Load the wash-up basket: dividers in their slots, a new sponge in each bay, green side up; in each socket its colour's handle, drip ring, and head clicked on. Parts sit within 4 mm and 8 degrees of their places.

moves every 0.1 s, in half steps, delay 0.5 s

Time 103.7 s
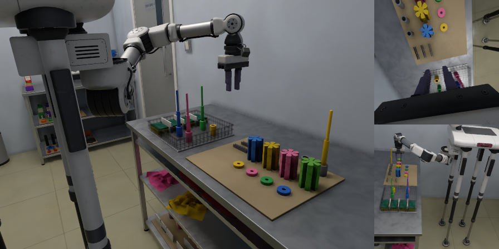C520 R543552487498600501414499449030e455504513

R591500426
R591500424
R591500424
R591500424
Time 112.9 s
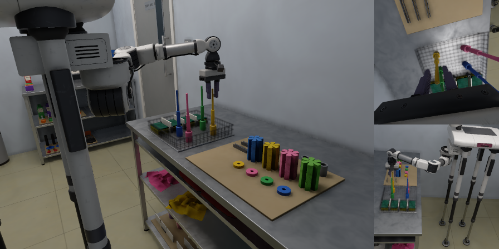C520 R526570533499600500414499449030e438520519

R510496452496470489500
R514530443493462486500
R515546428493462486500
R517552420493462486500
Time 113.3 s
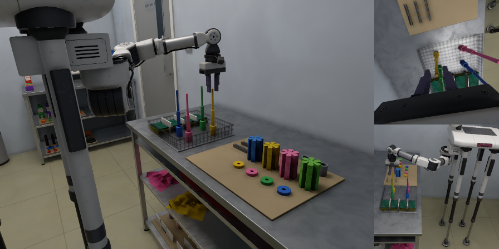C520 R526562532499600500414499449030e439516518

R518552418493462486500
R518552418494462484500
R517552420494462484500
R515552419493462486500
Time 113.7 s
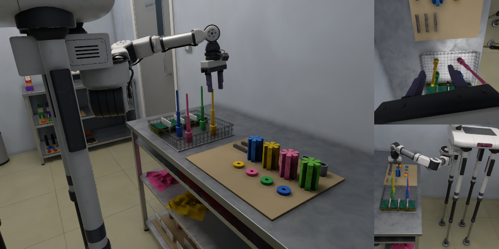C520 R529560520507600498426504432058e436514518

R518552418493460486500
R518550418493460486500
R517552420493462486500
R517552420495462487500
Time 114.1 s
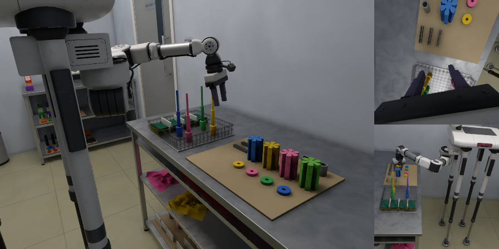C520 R532571504517598498447507416058e433518519

R517552420496462485500
R517550420494462484500
R516550422494462484500
R516550422493462486500
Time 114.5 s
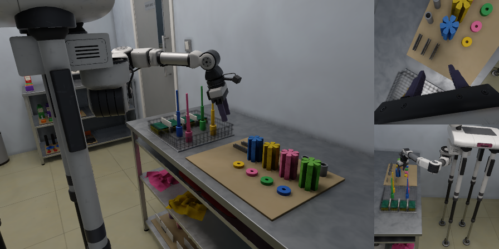C520 R535580490526597499469508405058e434520519

R515550424495462487500
R512544437494468489500
R508536456496474489500
R504532476
